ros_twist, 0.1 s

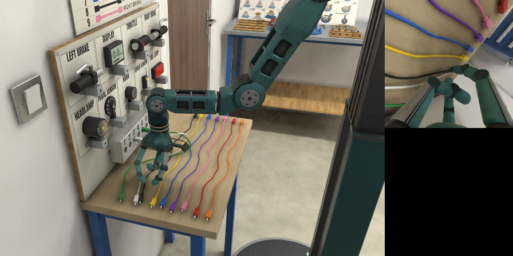R 478 211 855, 0 64 -77, 1 77 64, 29, tips 0 30 106, 17 10 152, -17 10 153. Base. Camera 116 970 1511, 25 -83 -50, -96 -29 0

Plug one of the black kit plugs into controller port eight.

twist: {linear: {x: 0.070, y: -0.048, z: -0.020}, angular: {x: 0.00, y: -0.04, z: 0.44}}
gripper: {position: 0.029}
thumb: {thumb_x: 0.000, thumb_y: 0.000, thumb_z: 0.000}
index: {index_x: 0.000, index_y: 0.000, index_z: 0.000}
middle: {middle_x: 0.000, middle_y: 0.000, middle_z: 0.000}
cmd_vel: {linear: {x: 0.000, y: 0.000}, angular: {z: 0.00}}
